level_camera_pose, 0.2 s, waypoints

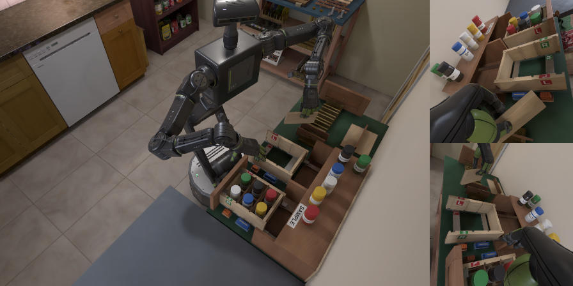R 124 949 658, 0 100 1, 98 0 22, 96, tips 15 -12 123, 21 106 124, 4 106 125, -13 107 122, -28 104 102. L 423 1024 967, -2 100 3, 2 -3 100, 6, tips 18 -38 125, 21 -59 124, 5 -58 125, -10 -40 66, -21 -39 60. Base. Camera 1213, 0 79 61, 100 1 0
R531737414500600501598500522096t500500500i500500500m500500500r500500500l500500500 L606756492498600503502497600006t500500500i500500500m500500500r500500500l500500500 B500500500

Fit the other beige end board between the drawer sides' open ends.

L595753486496600502485497599000t502467484i499518492m500513494
